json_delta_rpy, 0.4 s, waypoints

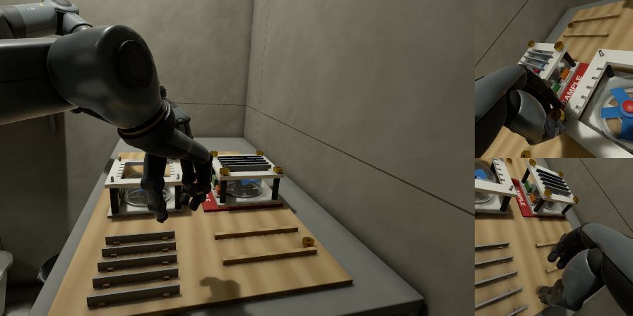R 518 -192 970, 0 0 -100, 76 65 0, 38, tips 16 20 123, 26 74 124, 6 74 125, -13 40 67. L 530 179 953, 0 1 -100, -87 49 1, 15, tips 17 -32 123, 25 -65 124, 6 -64 124, -13 -42 57. Base. Camera 496 -574 1171, 27 91 -31, 96 -26 7

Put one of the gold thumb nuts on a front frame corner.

{"right": {"position": {"x": -0.3, "y": -0.1, "z": 0.2}, "thumb": {"thumb_x": -0.1, "thumb_y": 0.2, "thumb_z": 0.0}, "index": {"index_x": -0.5, "index_y": 0.1, "index_z": 0.0}, "middle": {"middle_x": 0.0, "middle_y": -0.1, "middle_z": 0.0}, "ring": {"ring_x": -0.2, "ring_y": 0.0, "ring_z": 0.1}}, "left": {"position": {"x": 2.1, "y": 0.6, "z": -4.1}, "grip": 0.01, "thumb": {"thumb_x": 1.3, "thumb_y": -16.0, "thumb_z": -5.0}, "index": {"index_x": -1.0, "index_y": 7.7, "index_z": -2.1}, "middle": {"middle_x": 0.0, "middle_y": 8.7, "middle_z": -3.0}, "ring": {"ring_x": 0.1, "ring_y": 0.0, "ring_z": -0.1}}, "base": {"forward": -0.2, "left": 0.0, "turn_left": 0.0}}
